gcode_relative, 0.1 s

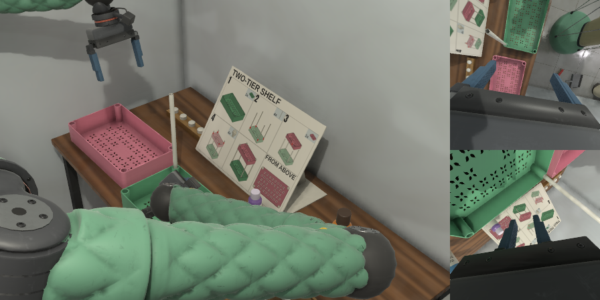R 639 182 891, 67 54 -51, -21 80 56, 32. L 619 457 1127, 0 -30 -95, -100 0 0, 110. Base. Camera -27 -769 1879, 51 62 -60, 78 -63 0

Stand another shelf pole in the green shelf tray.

T1 G91 G1 X-3.1 Y-15.0 Z-0.4 A1.0 B4.0 C-1.6 S32.4
